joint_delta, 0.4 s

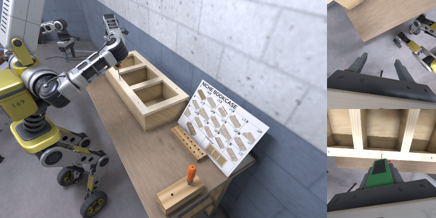R joints 113 15 -95 76 111 -97 62, 470 -36 316, 0 -1 -100, 1 -100 1, 42. L joints 104 74 -87 122 105 -103 -5, 332 300 254, -5 -1 -100, -82 -57 5, 78. Torso joints 359. Base. Camera -104 -924 810, 56 50 -66, 67 -75 1

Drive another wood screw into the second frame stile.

R484503491509491519504490 L500496500494501498498500 T499 B500500500
